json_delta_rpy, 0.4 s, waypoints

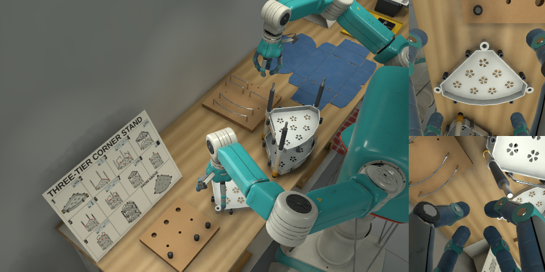R 464 -54 334, 1 5 -100, 0 100 5, 25, tips 0 -19 123, 19 0 123, 0 19 123, -19 0 123. L 449 355 198, -1 1 -100, 85 52 0, 120, tips 0 67 123, 67 0 124, 0 -66 123, -66 0 123. Camera 204 987 1268, 27 -57 -77, -91 -42 0

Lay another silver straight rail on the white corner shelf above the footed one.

{"right": {"position": {"x": 79.4, "y": -102.9, "z": -59.9}, "rotation": {"roll": 2.2, "pitch": -2.4, "yaw": 16.1}, "thumb": {"thumb_x": 0.0, "thumb_y": -0.5, "thumb_z": -0.2}, "index": {"index_x": 0.5, "index_y": 0.0, "index_z": -0.1}, "middle": {"middle_x": 0.0, "middle_y": 0.7, "middle_z": -0.2}, "ring": {"ring_x": 0.1, "ring_y": 0.0, "ring_z": 0.0}}, "left": {"position": {"x": 0.0, "y": 0.0, "z": 0.1}, "thumb": {"thumb_x": 0.0, "thumb_y": -0.7, "thumb_z": 0.0}, "index": {"index_x": 0.3, "index_y": 0.0, "index_z": -0.1}, "middle": {"middle_x": 0.0, "middle_y": -0.6, "middle_z": 0.5}, "ring": {"ring_x": 0.1, "ring_y": 0.0, "ring_z": -0.3}}}
